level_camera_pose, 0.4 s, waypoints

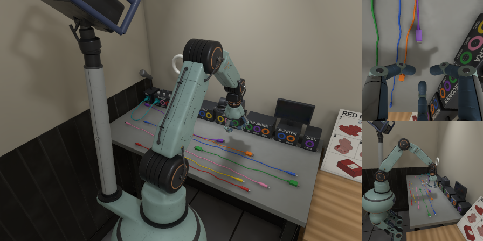R 241 690 973, 8 99 8, 73 -11 67, 33, tips 0 -24 132, 21 12 132, -21 12 133. Base. Camera 786, -2 54 84, 100 4 0
R560673493508599508573489567033t500500500i500500500m500500500 B500500500

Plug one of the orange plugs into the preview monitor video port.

R562673490506600504590493543033
